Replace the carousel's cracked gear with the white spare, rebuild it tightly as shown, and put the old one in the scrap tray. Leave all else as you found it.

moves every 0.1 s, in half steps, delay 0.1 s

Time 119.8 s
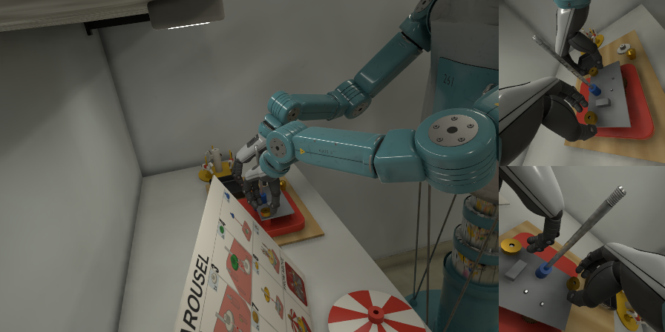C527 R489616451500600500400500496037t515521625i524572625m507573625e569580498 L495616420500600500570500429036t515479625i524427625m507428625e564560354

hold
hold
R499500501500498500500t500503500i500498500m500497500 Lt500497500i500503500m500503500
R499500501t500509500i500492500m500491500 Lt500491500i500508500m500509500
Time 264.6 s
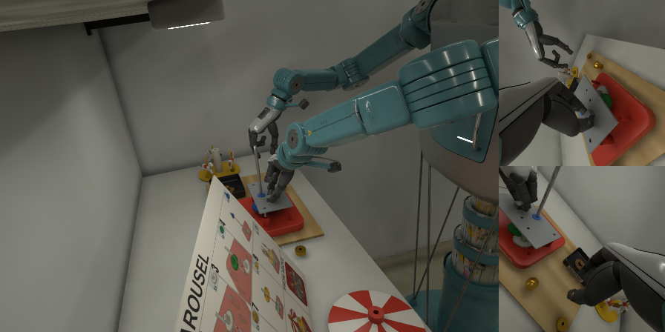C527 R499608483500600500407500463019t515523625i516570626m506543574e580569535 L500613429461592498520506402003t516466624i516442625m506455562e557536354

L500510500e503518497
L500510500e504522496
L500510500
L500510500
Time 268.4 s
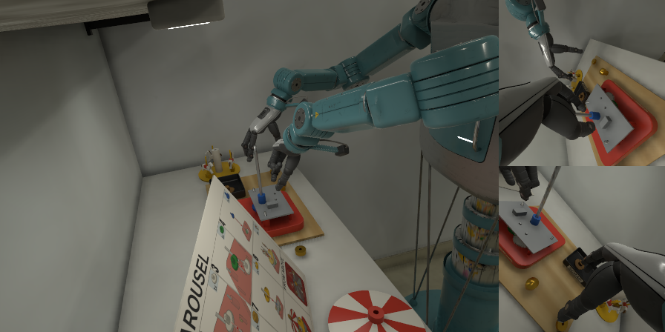C527 R499608483500600500407500463094t515491624i522604625m505596626e580569534 L504604429461592497521506402014t515473624i515433625m507456574e558534348

hold
hold
Rm500501500 Lt500501500i500498500m500500501
Lt500509502i500488502m499499512
Lt500523502i503476502m498487534
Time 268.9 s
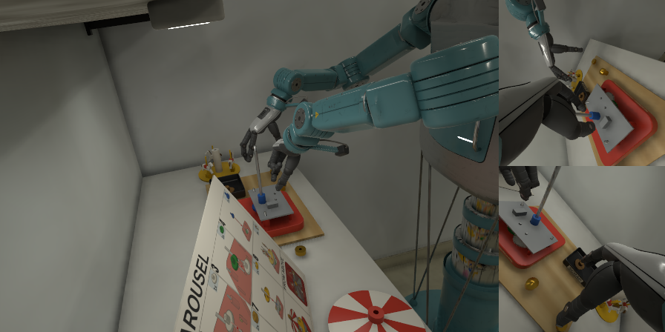C527 R499608483500600500407500463096t515488623i524605625m506606625e580569534 L504604429461592497521506402014t515474624i515432625m507456574e558534348

Lt500533500i506469500m498462547
Lt500530497i504476498m498443538
Li506485497m502457518
Lm502472502
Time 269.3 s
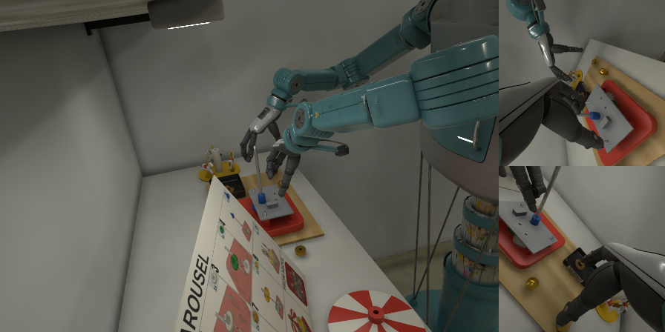C527 R499608483500600500407500463096t515488623i524605625m506606625e580569534 L504604429461592497521506402077t515504625i520401626m504423623e558534348

Lm502488499
hold
R501504507t500505502i500494501m500495500 L501502496501494499500t500495501i500507501m500507499
R504512518500504500500t500511502i500488501m500489500 L504508484504480496500t500489501i500513501m500511499
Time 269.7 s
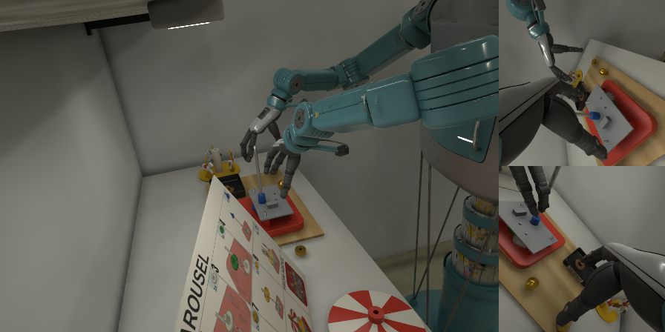C527 R499608483500600500407500463096t515488623i524605625m506606625e580569535 L504604429461592497521506402096t515512623i524395624m506395626e558534348

R509526537500508500500t500512501i500489500m500488500 L507514476507470493500t500485501i500513501m500511500
R513536555500512500500t500512500m500488500 L507516473508466494500t500487500i500511499m500511500
R515544568500516500500i500493499m500488500 L505518472508464494500t500488500i500511500m500513501
R514546569500518500500i500489500m500488500 L505518472508462491500t500487500i500511500m500512500e514532480
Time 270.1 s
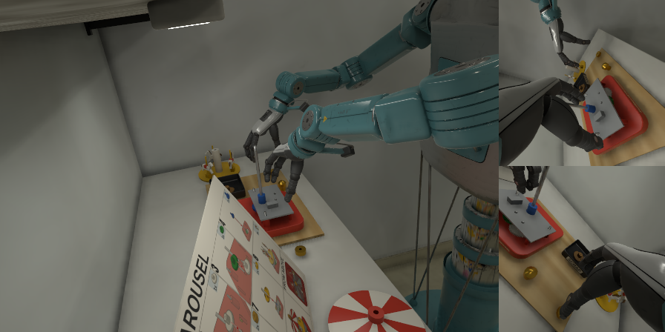C527 R501613490500600500405500468078t515500626i524592626m506593625e584569538 L505607424466594495539509408074t515497624i524410626m506408625e561539344

R513540558500514500500t500502498i500488500m500488500 L505516472508464491500t500487500i500512500m500512500
R510528541500510500500t500507500i500488500m500488500 L507516470507464493500t500489500i500511500m500511500
R505516524t500512500i500490500m500495500 L508518472507464493500t500499500i500501500m500502500
R502506510t500511500i500495500m500495500 L507518470507464493500t500495499i500502499m500503499
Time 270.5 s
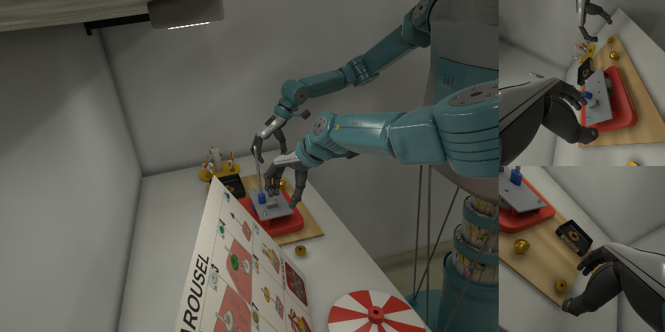C527 R503620501500600500403500478060t515505624i523581625m506580626e591569543 L506610419472596492560511420047t515484624i524422625m506422625e564546339

Rt500510500i500497500m500497500 L507518470507464493500t500498500i500502500m500503500
Rt500501500i500498500 L507518470507462493500t500496500
Rt500504499i500495499m500495499 L507518470508462491500i500501500m500501500
Rt500503500i500499500m500499500 L507518470508464491500t500499500i500501500m500501500
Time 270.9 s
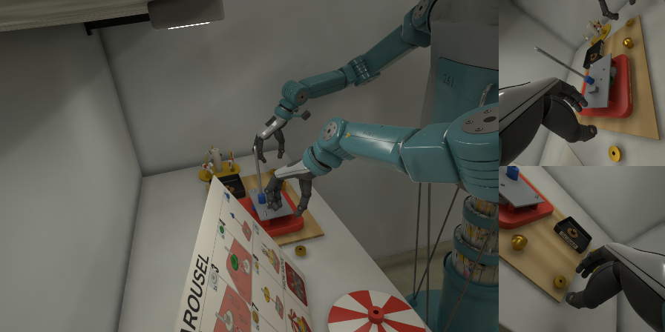C527 R504622503500600500402500479040t515518625i523573625m506573625e591569543 L508614412481598491582511443038t515480624i524427625m506427625e567553337

Rt500504500i500499500m500499500 L507518470507464493500e510514493
Rt500501500i500502500m500501500 L507516470507464493500
Rt500501500 L507516470507464493500
L507518470507464493500
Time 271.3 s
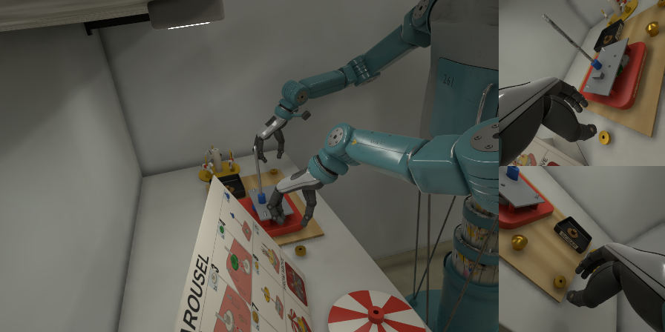C527 R504622503500600500402500479035t515521624i523571625m506571625e591569543 L510618405489599493594508468036t515479624i524427625m506428625e569556335

L508520472507464493500
L507518470507464493500
L507516470507466493500m500499500
L507516473507468493500
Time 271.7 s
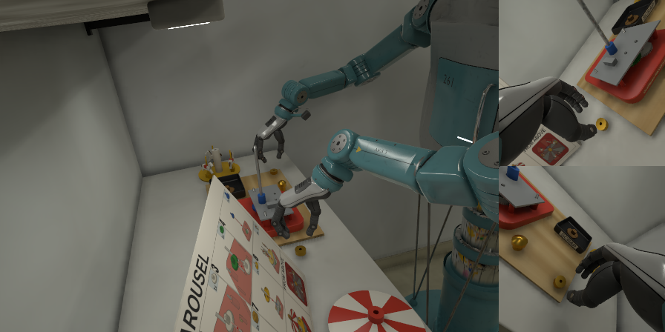C527 R504622503500600500402500479036t515521624i523572625m506572625e591569543 L512622399496600497600504494036t515479624i524428625m506428625e572561335

L505512480506476494500
hold
L500500497
L499500499499500501500
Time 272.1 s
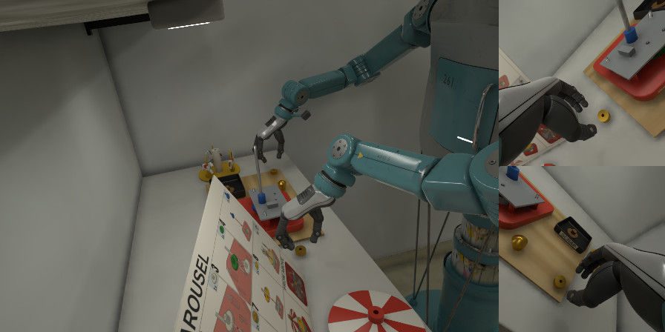C527 R504622503500600500402500479036t515521624i523572625m506572625e591569543 L513624395500600501599500511036t515479624i524428625m506427625e574563334

hold
L500500500500500500500
R501508493500502500500 L500506508e496496507
R504518482 L497516520
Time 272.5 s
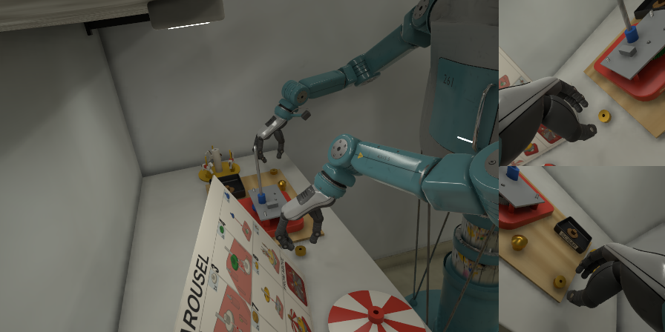C527 R504622503500600500402500479036t515521624i523572625m506572625e591569543 L513624395500600500599500511036t515479624i524428625m506427625e574563334

R505528477 L496528524
R504536482 L497536523
R503536486 L499536516500500500500
R501532493 L500532506
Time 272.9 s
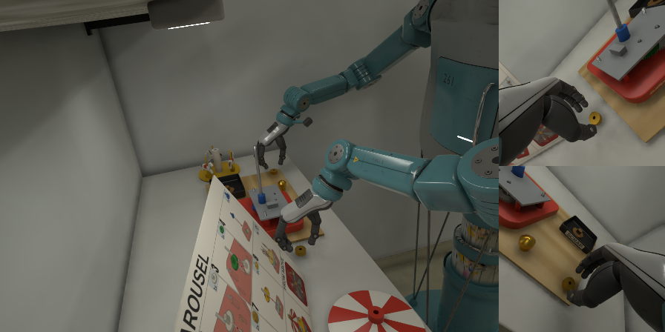C527 R505627499500600500402500480036t515521624i523572625m506572625e591572540 L512629399500600500599500511036t515479624i524428625m506427625e573565339

R501522499 L501522501
L500510500
R500502500
hold
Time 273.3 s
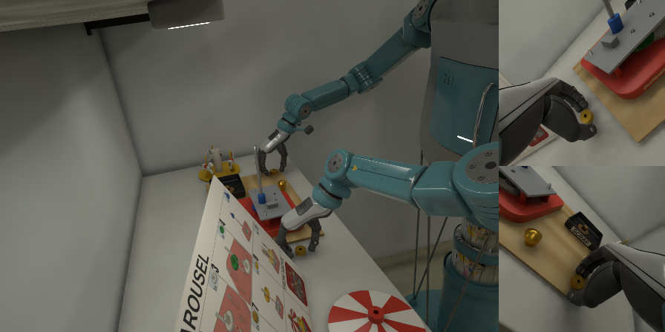C527 R505632499500600500402500480036t515521624i523572625m506572625e592574539 L513634400500600500599500511036t515479624i524428625m506427625e573567341

hold
Rt500505500i500496500m500495500 Lt500495500i500505500m500506500
Rt500511500i500490500m500489500 Lt500489500i500511500m500511500
Rt500512500i500489500m500489500 Lt500489500i500512500m500512500
Rt500511500i500489500m500490500 Lt500489500i500511500m500511500
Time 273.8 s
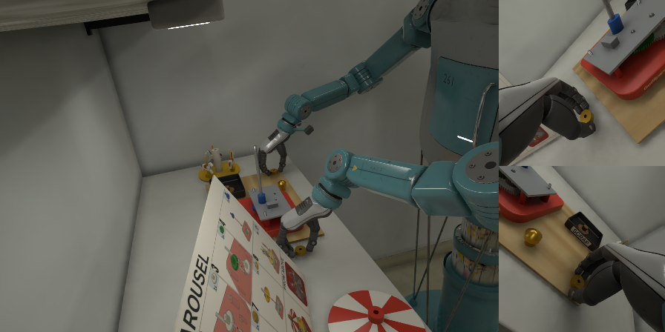C527 R505632499500600500402500480027t515526624i524568625m506567625e592574539 L512634400500600500599500511027t515474624i524432626m506432626e573567341

Rt500501499i500501500m500499499 Lt500500499i500501499m500501499
Rt500505498i500501499m500498498 Lt501495498i499502499m500501498
Rt501510496i499499498m500496497 Lt501490496i499503498m500503497
Rm500496498 Lt501487496i499505498m500504498
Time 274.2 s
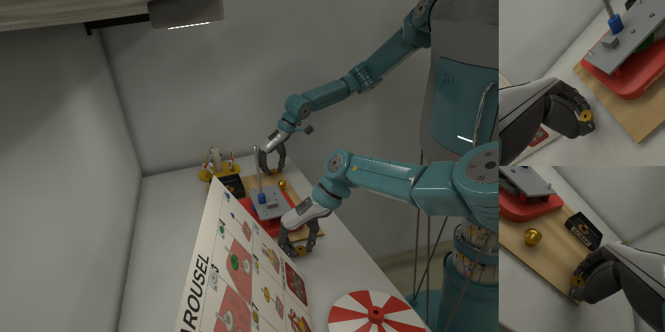C527 R505632499500600500402500480020t515529624i524564625m506564625e592574539 L512634400500600500599500511020t515471624i524437626m506437625e573567341

Ri499496499m500494498 Lt501489497m500505498
Li499507498m500506498
R500490500t500507499 L500492500
R500476500 L500476500
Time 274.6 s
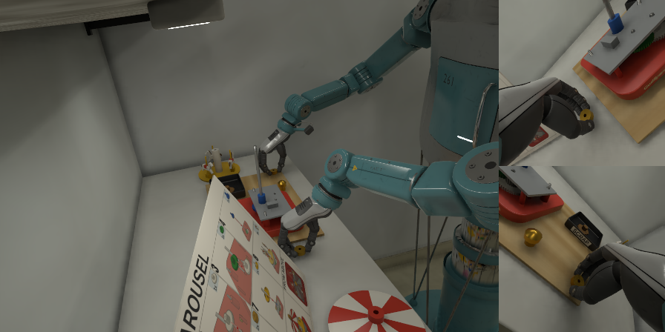C527 R505632499500600500402500480018t516530624i523564625m506564625e592574539 L512634400500600500599500511018t515470624i524437625m506437625e573567341

R496462490500494500500m500495498 L493456507500494500500
R491456475501482499500t500508498i500498500 L480442520500484500500e473478524
R487458462501470499500 L469434534500474500500e464474549
R485464458500464500500 L461432543499466499500e461476571
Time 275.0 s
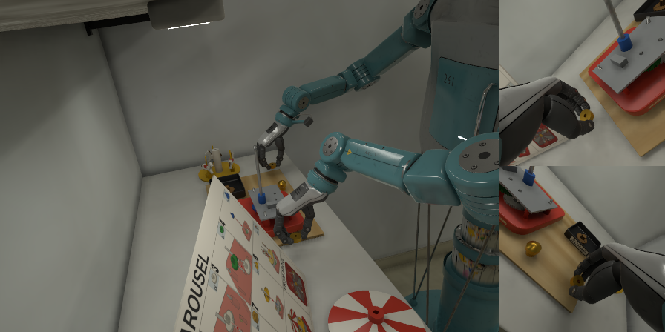C527 R504624495500600501404500471019t516530625i524564625m507563625e590572539 L510624403500600500598500519018t515470624i524437625m507438625e571564342

R482468455497462500500 L458434549499462499500e463474587
R484470454499462499500 L457438553500460500500
R482472452500462500500 L454456553500462500500
R484474451500462500500 L454490553500466500500e483468612
